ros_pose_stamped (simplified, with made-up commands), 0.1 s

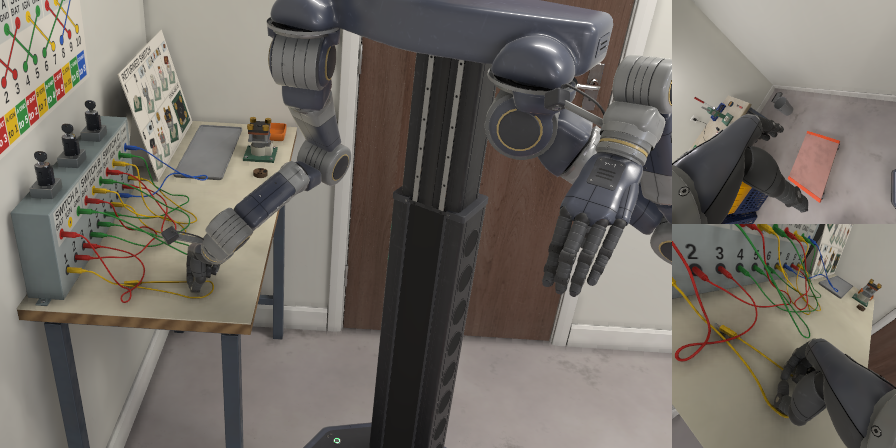R 219 -383 2, 20 -16 -97, -61 -79 1, 0, tips 17 37 107, 19 53 108, 7 44 74, -10 41 66, -22 39 59. L 265 368 406, 0 0 -100, -100 0 0, 96, tips 15 12 123, 21 -106 124, 4 -106 125, -13 -107 122, -28 -104 102. Base. Camera 1074 550 885, -72 -48 -50, -58 81 5
right_pose: {position: {x: 0.2187, y: -0.3833, z: 0.0015}, orientation: {x: 0.939, y: -0.319, z: 0.119, w: 0.043}}
right_gripper: {position: 0.0000}
right_thumb: {thumb_x: 0.0173, thumb_y: 0.0371, thumb_z: 0.1068}
right_index: {index_x: 0.0193, index_y: 0.0529, index_z: 0.1082}
right_middle: {middle_x: 0.0066, middle_y: 0.0435, middle_z: 0.0741}
right_ring: {ring_x: -0.0099, ring_y: 0.0407, ring_z: 0.0656}
right_little: {little_x: -0.0217, little_y: 0.0393, little_z: 0.0592}
left_pose: {position: {x: 0.2650, y: 0.3677, z: 0.4056}, orientation: {x: 0.707, y: -0.707, z: 0.000, w: 0.001}}
left_gripper: {position: 0.0960}
left_thumb: {thumb_x: 0.0150, thumb_y: 0.0120, thumb_z: 0.1231}
left_index: {index_x: 0.0211, index_y: -0.1057, index_z: 0.1242}
left_middle: {middle_x: 0.0040, middle_y: -0.1062, middle_z: 0.1253}
left_ring: {ring_x: -0.0126, ring_y: -0.1069, ring_z: 0.1215}
left_little: {little_x: -0.0282, little_y: -0.1044, little_z: 0.1022}
base: {forward: 0.0000, left: 0.0000, turn_left: 0.000}

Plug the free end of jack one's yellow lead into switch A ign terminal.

right_pose: {position: {x: 0.2130, y: -0.3744, z: -0.0066}, orientation: {x: 0.943, y: -0.315, z: 0.102, w: 0.035}}
right_thumb: {thumb_x: 0.0173, thumb_y: 0.0411, thumb_z: 0.1067}
right_index: {index_x: 0.0195, index_y: 0.0512, index_z: 0.1081}
right_middle: {middle_x: 0.0066, middle_y: 0.0438, middle_z: 0.0736}
right_ring: {ring_x: -0.0099, ring_y: 0.0407, ring_z: 0.0658}
right_little: {little_x: -0.0215, little_y: 0.0393, little_z: 0.0593}
left_pose: {position: {x: 0.2650, y: 0.3673, z: 0.4056}, orientation: {x: 0.707, y: -0.707, z: 0.000, w: 0.001}}
base: {forward: 0.0001, left: -0.0001, turn_left: 0.000}
